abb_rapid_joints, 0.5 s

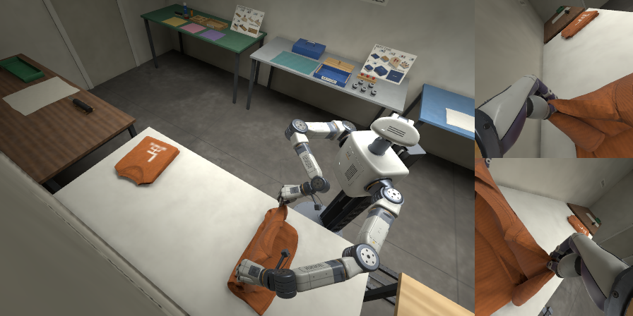R joints 102 -4 -95 95 -124 98 -73, 512 131 209, 18 -3 -98, 97 -17 18, 0, tips 17 42 124, 22 53 126, 4 47 125, -12 47 122, -28 49 110. L joints 90 45 -80 40 114 -59 -44, 748 414 208, 15 -9 -98, -84 52 -17, 0, tips 12 -44 123, 21 -50 126, 2 -51 127, -12 -46 121, -27 -49 109. Torso joints 650. Base. Camera 868 597 1183, -13 -62 -77, -99 13 7
T_ROB_R: MoveAbsJ [101.6,-4.5,-95.1,94.9,-123.8,98.2,-72.5], vmax, fine, tool0;
T_ROB_R: g_MoveTo 0.0;
T_ROB_R: Set_thumb [17.4,41.6,124.1];
T_ROB_R: Set_index [22.3,53.1,126.5];
T_ROB_R: Set_middle [3.9,46.7,125.3];
T_ROB_R: Set_ring [-12.4,47.3,122.0];
T_ROB_R: Set_little [-28.0,48.7,109.6];
T_ROB_L: MoveAbsJ [89.6,44.8,-80.4,40.0,113.6,-59.3,-44.3], vmax, fine, tool0;
T_ROB_L: g_MoveTo 0.0;
T_ROB_L: Set_thumb [11.6,-43.8,123.4];
T_ROB_L: Set_index [21.4,-50.3,125.7];
T_ROB_L: Set_middle [1.7,-50.7,127.2];
T_ROB_L: Set_ring [-12.1,-46.5,121.5];
T_ROB_L: Set_little [-27.2,-49.3,109.3];
Set_torso [650.4];
Set_base [0.0,0.0,0.0];

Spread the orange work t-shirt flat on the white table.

T_ROB_R: Set_thumb [20.8,79.1,101.9];
T_ROB_R: Set_index [18.8,27.8,113.7];
T_ROB_R: Set_middle [4.9,36.6,119.0];
T_ROB_R: Set_ring [-12.4,47.8,122.0];
T_ROB_R: Set_little [-27.5,49.1,109.5];
T_ROB_L: MoveAbsJ [89.5,44.6,-80.3,39.7,113.7,-59.4,-44.5], vmax, fine, tool0;
T_ROB_L: Set_thumb [20.3,-79.4,102.6];
T_ROB_L: Set_index [18.4,-26.8,113.6];
T_ROB_L: Set_middle [5.0,-36.9,118.9];
T_ROB_L: Set_little [-27.3,-50.1,109.3];
Set_base [57.7,-49.4,-0.1];
